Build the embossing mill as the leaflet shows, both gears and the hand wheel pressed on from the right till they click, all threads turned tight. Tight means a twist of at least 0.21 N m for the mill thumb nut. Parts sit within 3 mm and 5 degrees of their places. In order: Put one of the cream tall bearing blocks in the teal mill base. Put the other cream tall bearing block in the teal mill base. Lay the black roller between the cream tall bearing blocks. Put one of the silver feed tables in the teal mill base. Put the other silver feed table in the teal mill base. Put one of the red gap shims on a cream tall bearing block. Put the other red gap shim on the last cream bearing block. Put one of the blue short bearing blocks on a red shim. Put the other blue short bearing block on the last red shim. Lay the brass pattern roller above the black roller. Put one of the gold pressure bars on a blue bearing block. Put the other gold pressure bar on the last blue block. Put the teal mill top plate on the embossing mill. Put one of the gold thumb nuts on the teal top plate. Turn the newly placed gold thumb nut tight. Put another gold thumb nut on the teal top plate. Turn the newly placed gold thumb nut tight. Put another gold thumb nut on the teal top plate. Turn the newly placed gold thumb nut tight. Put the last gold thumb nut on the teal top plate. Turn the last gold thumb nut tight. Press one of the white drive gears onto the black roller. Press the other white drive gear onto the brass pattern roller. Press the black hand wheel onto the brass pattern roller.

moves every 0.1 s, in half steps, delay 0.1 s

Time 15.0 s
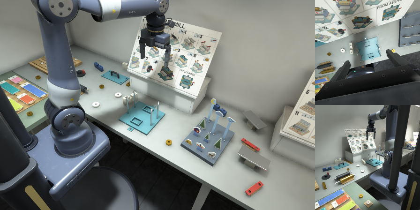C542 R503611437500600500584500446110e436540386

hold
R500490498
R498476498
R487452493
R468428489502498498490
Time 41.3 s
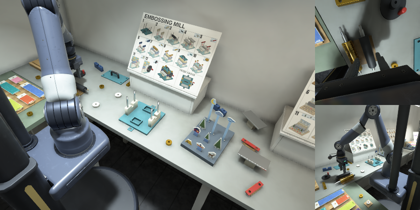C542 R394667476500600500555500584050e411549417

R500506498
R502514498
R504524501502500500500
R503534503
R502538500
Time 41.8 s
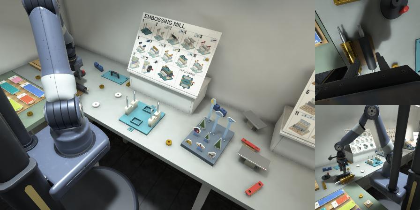C542 R395670476500600500555500584050e411550419

R502536498
R502526498
R502518498
hold
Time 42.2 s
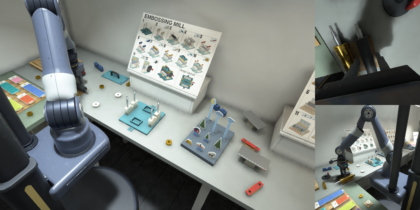C542 R395677476500600500555500584050e410553424

hold
R500498500500500500473
hold
R500500498
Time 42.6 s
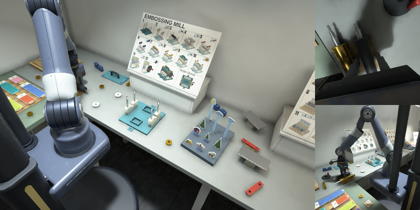C542 R395679476500600500555500584049e409554424

hold
hold
hold
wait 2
R500484498
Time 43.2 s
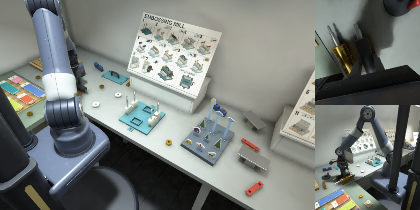C542 R395679476500600500555500584034e409554424

R503464497500502500500
R512436492502514500500
R528416483502532500500
R558414467500554500500
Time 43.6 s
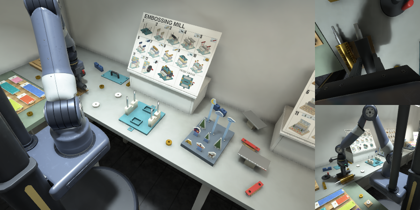C542 R396672476500600501558500581034e411550419

R584428452500570502500
R593446446500578502500
R591460448498582500500
R589470449498584498500
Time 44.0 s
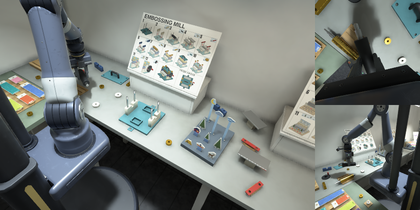C542 R412656467499600501590500544034e420542402

R584474452498584498500
R581478454498582500500
R581480454500584500500
R579482454500584500500
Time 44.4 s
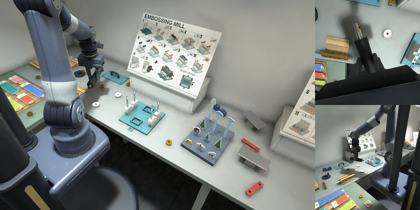C542 R430650457500600500598500482034e424540389

R579484454500584498500
R581484456498582498500
R581486456498582500500
R583488454500584500500
